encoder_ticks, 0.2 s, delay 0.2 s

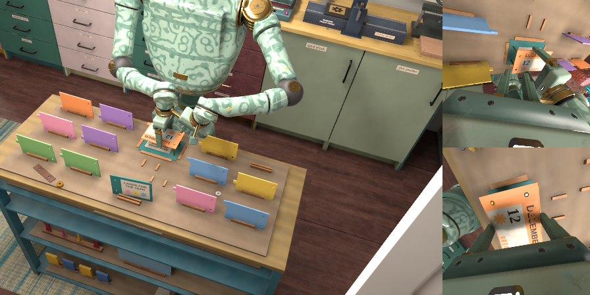R joints 30 3 -59 95 76 -136 24, 334 15 75, 0 0 -100, 100 0 0, 94. L joints 57 42 -71 103 119 -94 79, 374 119 167, -26 -41 -88, 0 -91 42, 24. Torso joints 454. Base. Camera 1346 463 1166, -68 -15 -72, -31 95 10
2390,2078,1380,3129,2915,506,2316,94,2702,2525,1241,3218,3400,977,2946,24,454,0,0,2048

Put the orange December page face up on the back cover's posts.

2383,2081,1373,3107,2874,558,2275,94,2712,2525,1238,3222,3405,943,2888,73,454,0,0,2048
